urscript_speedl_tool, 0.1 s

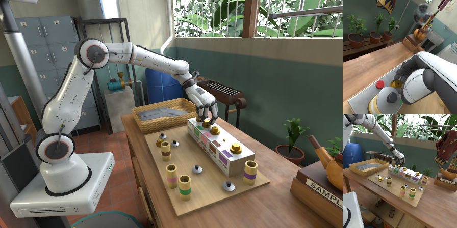R 152 435 848, 7 100 5, 68 -1 -73, 22, tips 21 43 176, 34 86 178, 9 87 177, -14 61 79, -31 59 72. Base. Camera 568, -3 42 91, 100 7 0

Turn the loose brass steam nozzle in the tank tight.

speedl(in_tool([0.000, 0.000, 0.000, 0.02, -0.01, 0.04]), a=5)
rq_move(241)
set_thumb([-0.018, -0.064, 0.020])
set_index([0.008, 0.036, 0.013])
set_middle([0.001, 0.028, 0.013])
set_ring([0.000, 0.000, 0.000])
set_little([0.000, 0.000, 0.000])
set_base([0.000, 0.000, 0.00])
